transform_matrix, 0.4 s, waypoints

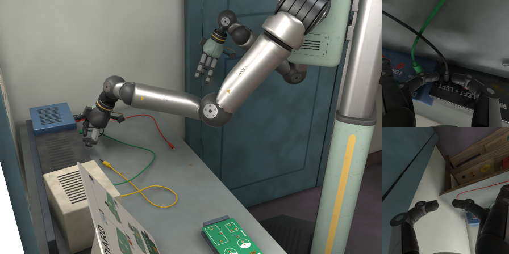R 481 -151 178, 40 8 -91, -32 94 -6, 24, tips 0 -22 129, 23 103 129, 0 20 131, -23 102 129. L 739 314 44, 51 16 -85, -66 71 -26, 22, tips 0 21 129, 23 -102 129, 0 -19 131, -23 -100 131. Base. Camera -38 1271 691, 33 -83 -45, -93 -37 0
right matrix: -0.856 -0.322 0.403 0.481 -0.316 0.945 0.083 -0.151 -0.408 -0.056 -0.911 0.178; gripper: 0.024; thumb: 0.000 -0.022 0.129; index: 0.023 0.103 0.129; middle: 0.000 0.020 0.131; ring: -0.023 0.102 0.129
left matrix: -0.558 -0.658 0.506 0.739 -0.691 0.706 0.157 0.314 -0.460 -0.262 -0.848 0.044; gripper: 0.022; thumb: 0.000 0.021 0.129; index: 0.023 -0.102 0.129; middle: 0.000 -0.019 0.131; ring: -0.023 -0.100 0.131
base: 0.000 0.000 0.000

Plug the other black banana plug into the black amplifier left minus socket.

right matrix: -0.856 -0.322 0.404 0.481 -0.317 0.945 0.083 -0.150 -0.408 -0.057 -0.911 0.178; middle: 0.000 0.021 0.130; ring: -0.023 0.102 0.130
left matrix: -0.551 -0.704 0.447 0.708 -0.700 0.682 0.211 0.295 -0.453 -0.196 -0.869 0.073; ring: -0.023 -0.103 0.128
